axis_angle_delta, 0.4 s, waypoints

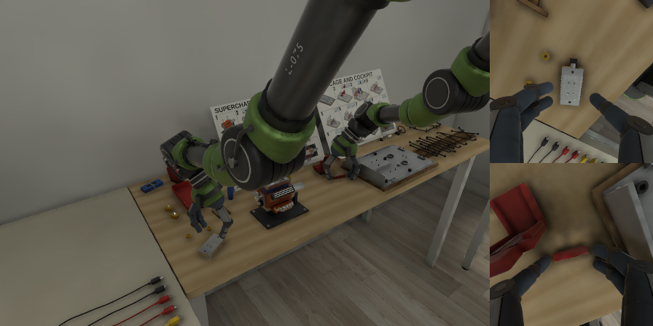R 568 -313 797, 0 0 -100, -46 -89 0, 59, tips 0 -39 145, 12 37 146, -12 38 146. L 517 225 842, 0 0 -100, -88 -47 0, 51, tips 0 35 145, 12 -33 147, -12 -33 147. Base. Camera -102 480 1421, 75 -44 -50, -52 -85 -3

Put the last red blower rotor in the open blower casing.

right position: 0.0 0.0 -0.1; rotation: -0.67 -0.72 -0.19 0.1; gripper: 4.9; thumb: 0.0 0.4 0.0; index: 0.0 -0.4 0.0; middle: 0.0 -0.5 0.0
left position: 0.0 0.0 0.0; gripper: 5.1; thumb: 0.0 0.0 0.0; index: 0.0 0.0 0.0; middle: 0.0 0.0 0.0
base: 0.0 0.0 0.0
